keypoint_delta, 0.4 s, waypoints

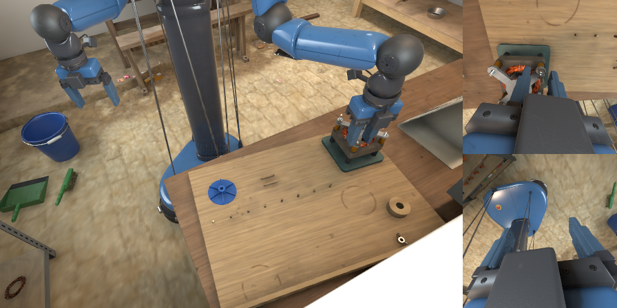R -415 478 586, 0 100 0, -100 0 -3, 94. L 288 509 434, 0 100 0, -99 0 -14, 31. Base. Camera 635, -5 79 62, 100 6 0

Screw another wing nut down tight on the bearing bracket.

R500500499500501501500500501 L501502498518500503478500497 B500500500
